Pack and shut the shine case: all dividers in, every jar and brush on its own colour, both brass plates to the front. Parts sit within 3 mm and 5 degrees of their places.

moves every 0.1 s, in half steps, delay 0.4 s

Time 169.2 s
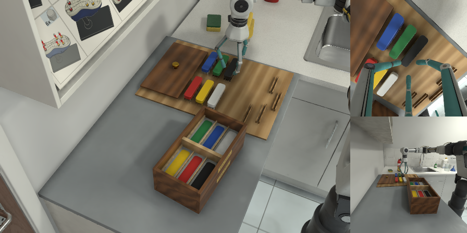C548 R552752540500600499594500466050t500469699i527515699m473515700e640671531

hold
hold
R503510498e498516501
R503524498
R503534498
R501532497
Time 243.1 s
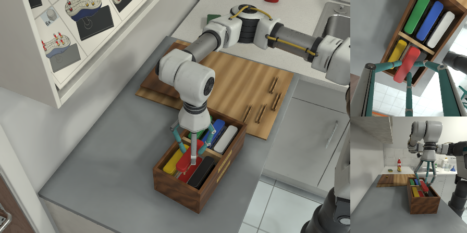C548 R508731416500600500584499446036t500471700i520512699m483512699e549671494

R502522499t500502500i500499500m500498500
Rt500499500i501500500m499500500
Rt500499500i501501500m498501500
Rt500498500i502501500m498501500
Ri502501500m498501500
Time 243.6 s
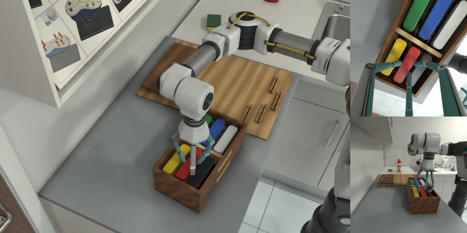C548 R508742416500600500584500446036t500471700i520512699m484512699e549677494

Ri502501500
hold
hold
Rt500499499
hold
Rt500499500
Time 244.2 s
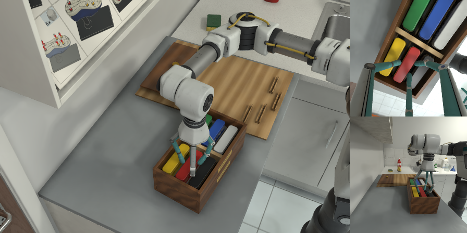C548 R508743416500600500584500446041t500468700i523514699m481513699e549678494

R502498496
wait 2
R501484497t500505500i497498501m500498500
R496474501
R476472514t500505500
R457482525t500506499i493496498m507495499
R450494532t500517495i480488492m520488493
R456502528t500502500i501500500m498501500
R471502518t500498502
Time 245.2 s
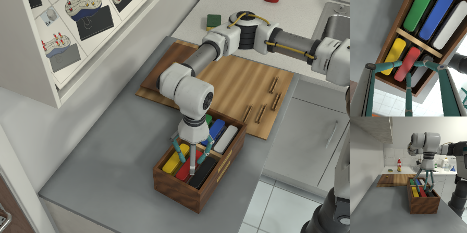C548 R507741416500600500584500446037t500472700i520512700m481512699e549677494

hold
R496500501
Rm499500501
hold
hold
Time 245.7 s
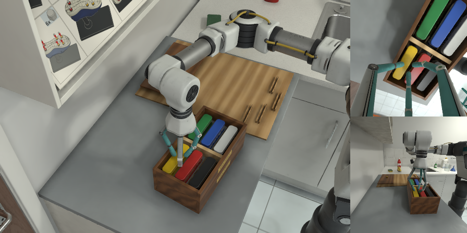C548 R499740422500600500584500446029t500478699i518510699m482510699e549676494

R501502497
R501506497
hold
R502504496
R505502497
R507502495
hold
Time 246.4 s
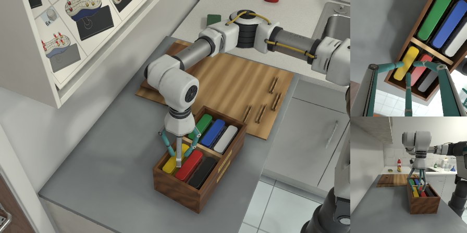C548 R498741422500600500584500446032t500478700i519511699m480511700e549676494

hold
hold
Rt500501499
hold
hold
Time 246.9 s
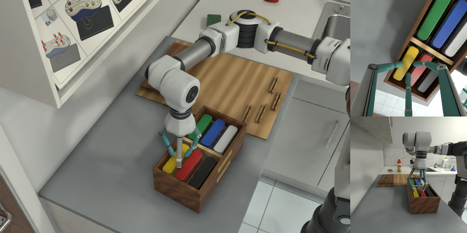C548 R499741422499600500584501446033t500477700i519511699m480511700e549676494

R502500496t500501500
R504500495
Rt500501501
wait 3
R503498498
R502496499501500502500
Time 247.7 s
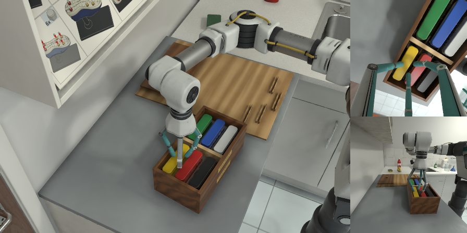C548 R499741422500600500584500446032t500478699i519511699m480511700e549676494

R502494499503500505500
R502494496506500508500
R504494495509500513500t500499500
R505496494513500518500
R505498494514500520500
R507498495512500521500
R507502495509500516500
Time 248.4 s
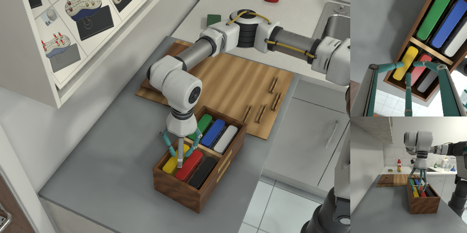C548 R499740422497600502584503446032t500478700i519511699m480511700e549676494

R505506497508500512500
R507506495
R507504493
R507500493
R508498494500500500500
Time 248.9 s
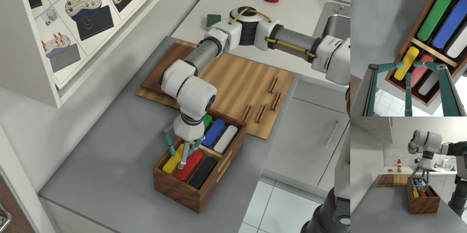C548 R499740422485598509583518447032t500477700i519511699m480511700e549673494

R505492497m500502500
R500484500498500497500
R494476502495500493500
R487474506491500487500
R473478514489500484500
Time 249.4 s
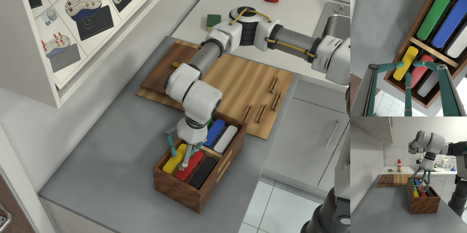C548 R500741421482598512582521447032t500477700i519511699m481510699e549673494

R460484523486500480500
R450494530488500479500
R450504530489500481500
R463514521492500488500
R481520508
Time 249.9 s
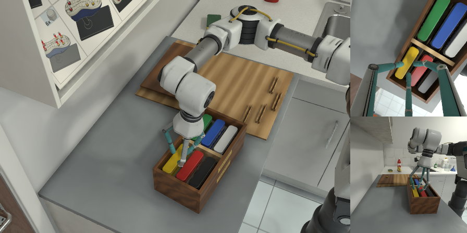C548 R498737422488599508583514447032t500477700i519511699m481512700e549672494

R494514502
hold
hold
hold
hold
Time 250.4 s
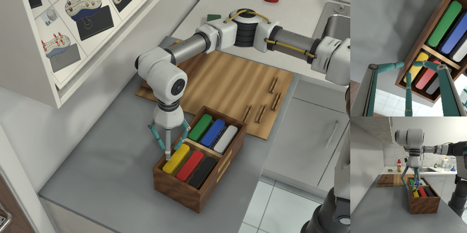C548 R491739427500600500584500446032t500477700i519511699m481512700e549675493

R501504497
R499508498
R502508499
R503504498
R507502495
R507502495
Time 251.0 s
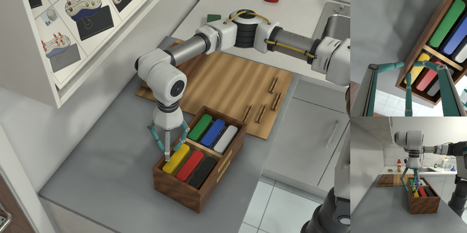C548 R490740427499600500584501446032t500477700i519511699m481512700e549675494

Ri500501501
hold
Ri500502501
Ri501503501
Rm500501501
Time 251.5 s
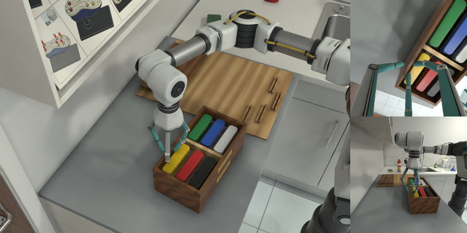C548 R490741427499600500584501446032t500477700i519510699m481510699e549676494

hold
R503496498i502503501
R503484498i502503501
R506468498502500499500i502503501
R513452501i501500500
R533454509499500498500i499499500
R565468523497500495500
R593484536495500493500i499499500
R611492545496500491500
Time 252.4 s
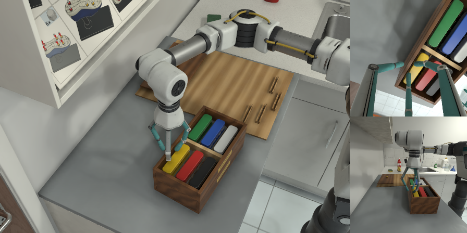C548 R491739427499600500584501446034t500477700i520513700m481512700e549675494

R617494546496500491500
R618496547496500491500e580504574
R614496545496500491500
R610496543496500491500
R594496534496500491500
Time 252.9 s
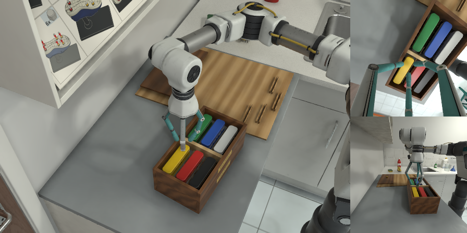C548 R504733432502600498584497446033t500477700i519512700m481512700e557674503

R574498526
R547498516498500494500
R526498506
hold
hold
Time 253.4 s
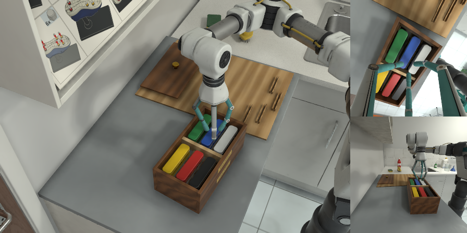C548 R527733442507600495584491446033t500477700i520512700m481512700e573674516

hold
hold
Rt500495500i505502500m495502500
Rt500489500i510505500m490505500
Rt500485500i514508500m486508500
Rt500483499i515509499m485509499
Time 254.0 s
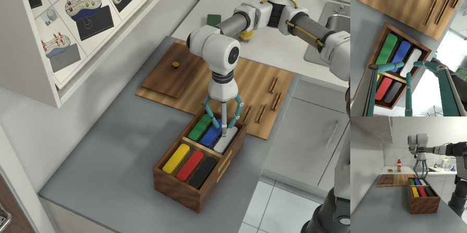C548 R533733444510599494583489446033t500477700i520512700m481512700e577675519

Rt500483499i515509499m485509499
Rt500483500i515508500m485509500
Rt500484500i515508500m485509500
Rt500484500i515509500m485508500
Rt500483500i515509500m485508500
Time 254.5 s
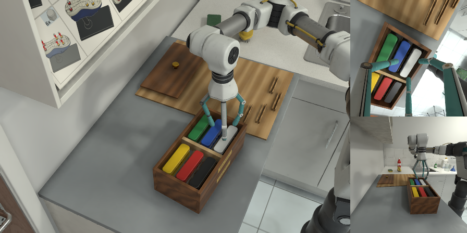C548 R533733444510599494583489446071t500458699i536521700m464521700e577675519

Rt500483500i515509500m485508500
Rt500483500i514508500m485509500
R501506497t500484500i514508500m486509500
R501514497t500485500i514508499m486509499
R501520497t500488500i511506499m490506499
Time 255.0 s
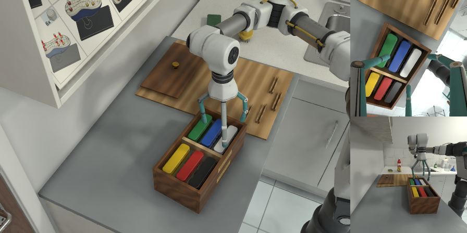C548 R533733444510599494583489446128t500429699i561535700m439535700e577675519

R501520497t500494500
Rt500498500i502501500m498501500
R502506496
hold
hold
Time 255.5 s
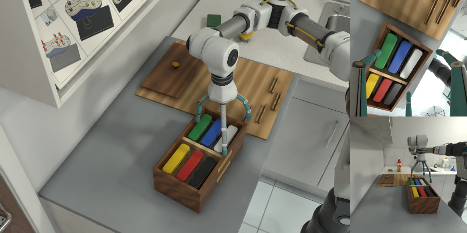C548 R533735444510599494583488446175t500404699i583548699m417548699e577676519

hold
R501502497
R501506497
R501508497
R501508497
R503506498
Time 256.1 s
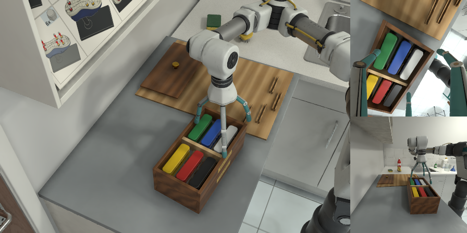C548 R533737444510599494583489446175t500404699i584548699m416549699e577677519

R507502495
R509500496
R509498496
hold
hold
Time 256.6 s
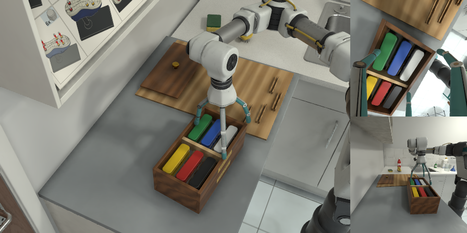C548 R533738444510599494583489446175t500404699i584548699m416549699e577678519

hold
R496496498
R492494498
R492498498
R496502498
R502504496
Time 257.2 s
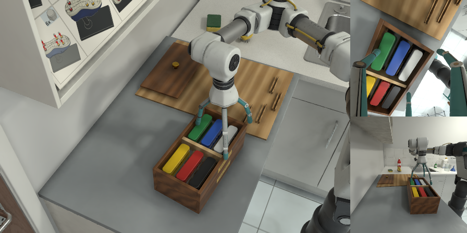C548 R534738444510599494583489446175t500403699i584548699m416549699e578678519

R507502495
R509500496
R509500496
hold
hold
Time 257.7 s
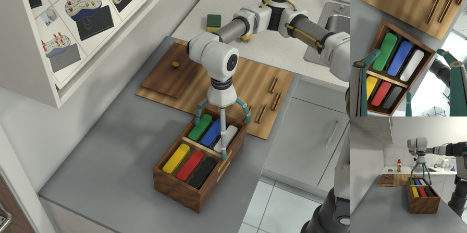C548 R533739444510599494583489446175t500403699i584548699m416549699e577678519

Rt500502501
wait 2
R499496498t500503501
R496494498
R496498498
R499502496
R502504496
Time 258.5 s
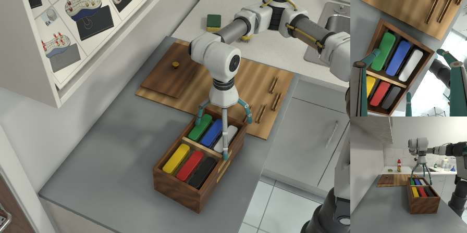C548 R534739444509599494584489446175t500402699i584548699m416549699e578678519

R507504495
R508502497
R509502496
hold
hold
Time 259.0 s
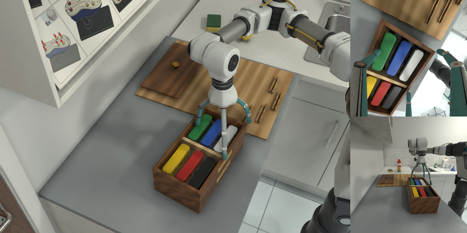C548 R534739444509599494583489446175t500404700i584548699m416549699e578678519

hold
hold
R508500497
R509500496
hold
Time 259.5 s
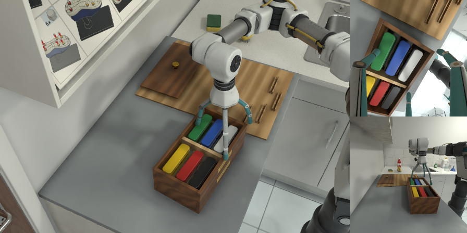C548 R534739444509599495584490446175t500403699i584548699m416549699e578678519

R507500495499500498500t500504502
hold
hold
R501496497498500497500
R496490498497500495500
R492488498495500493500t500504501
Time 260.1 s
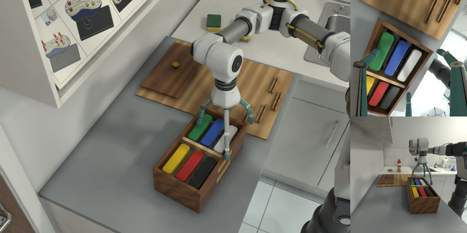C548 R535739444509599495584490446175t500402699i584548699m416549699e578678520

R489490498495500493500
R492496498
R496502498498500497500t500498499
R501508497t500497499
R501510497t500497499
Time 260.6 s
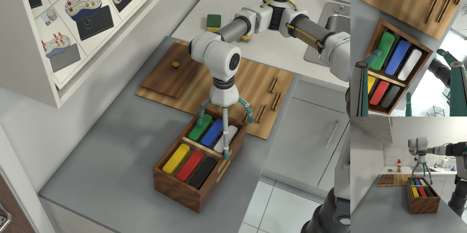C548 R535738444511599493583487446175t500407701i584548699m416549699e578678519

R503510498t500498499
R507508495
R509506496
R511504495
Rt500502501
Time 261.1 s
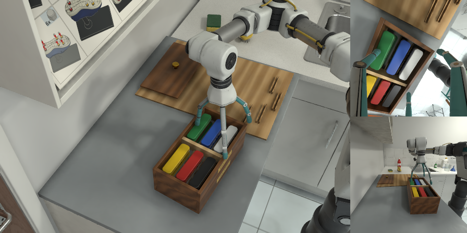C548 R534738444511599492583486446175t500403699i584548699m416549699e578678519

hold
Rt500503502
hold
hold
Rt500503501
